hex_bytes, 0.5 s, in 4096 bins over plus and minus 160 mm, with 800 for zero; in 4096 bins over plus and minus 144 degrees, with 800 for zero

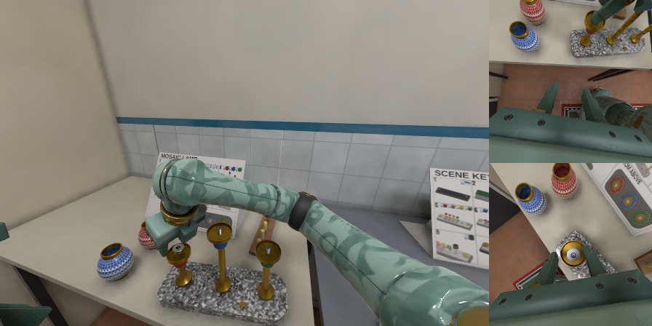R -168 317 305, -30 92 25, 62 -1 78, 48. L -289 300 139, 23 86 45, 89 0 -45, 45. Base. Head -36 20. Camera 480, 0 34 94, 100 0 0

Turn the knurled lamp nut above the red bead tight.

81F8237B68556FD69C8FE800800800800800800976800800800800800
